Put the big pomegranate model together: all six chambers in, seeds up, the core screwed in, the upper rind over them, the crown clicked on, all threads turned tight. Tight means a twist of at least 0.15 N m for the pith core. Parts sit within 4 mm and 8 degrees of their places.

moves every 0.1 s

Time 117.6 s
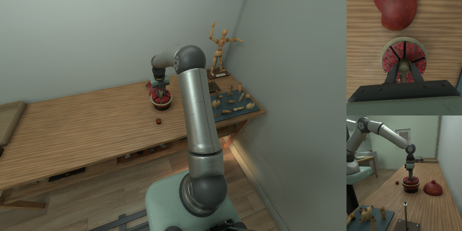C553 R480658417500600500594500534035e514557345

R500493500
R500482500
R500471500
R500464500
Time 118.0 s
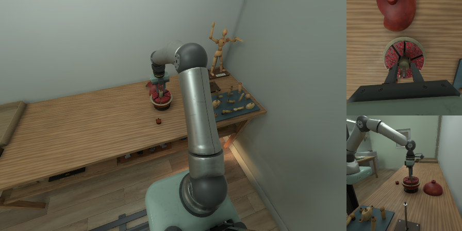C553 R480650417500600500594500534035e515554342

R499464501501501499500
R496473508504504498500
R492485515508507497518
R489497521511509497500
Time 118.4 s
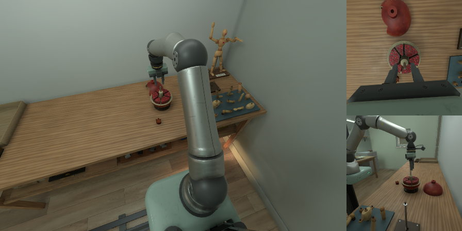C553 R478638420503600507596496528035e512550339

R487503523513510496500
R487507524514510496500
R487508524515510497500
R488508524515510498500
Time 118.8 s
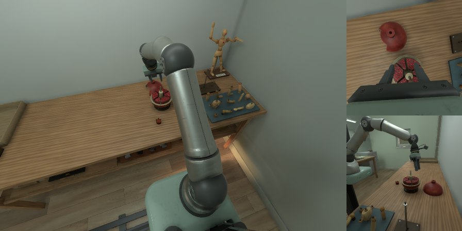C553 R473641431510596526599487511053e503553339

R487508524515510499500
R488509523515510499500
R489510523516509499500
R489511523516509500500
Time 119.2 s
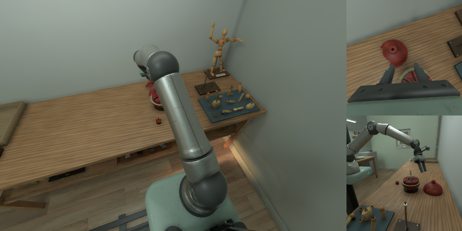C553 R467645441517587545598485492053e492559339

R489511522516509500500
R490512522516508500500
R491513521516508501500
R493515520516508502500
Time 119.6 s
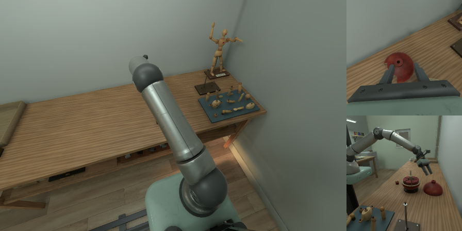C553 R463650451524575562596490476053e479569338

R493516519516507502500
R496516515514506502500e477528498
R499514511512504502500
R501510506507502501500
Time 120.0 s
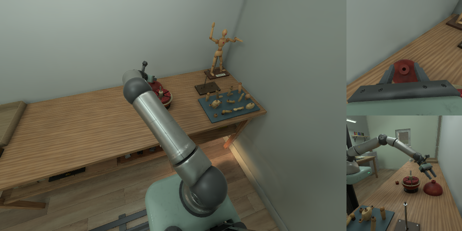C553 R461657458528561574594499466053e469581337

R500506502503501500500
R501502501
hold
hold
hold
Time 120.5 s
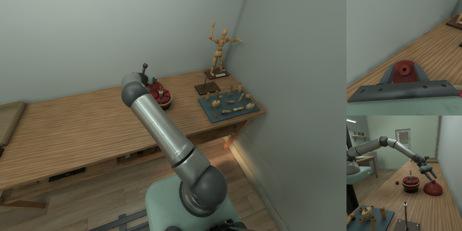C553 R461659459528559576594500465053e467584337

R500502501
R501504502
R501506502
R501506502
